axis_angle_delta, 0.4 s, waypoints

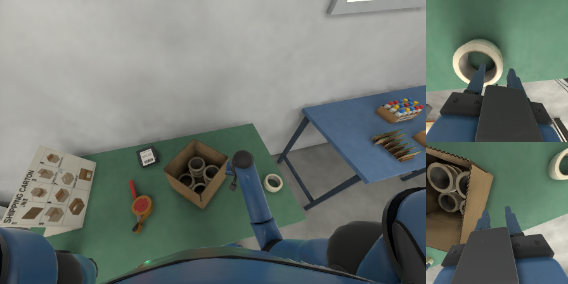R 446 -130 250, 20 3 -98, -18 -98 -7, 36. L 128 670 56, 0 -1 -100, -14 -99 1, 50. Base. Camera 105 -5 978, 61 -5 -79, -7 -100 0

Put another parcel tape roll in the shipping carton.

right position: 0.0 0.0 0.0
left position: 0.0 -0.2 -1.8; rotation: 1.00 -0.09 0.05 0.2
base: 0.0 0.0 0.0
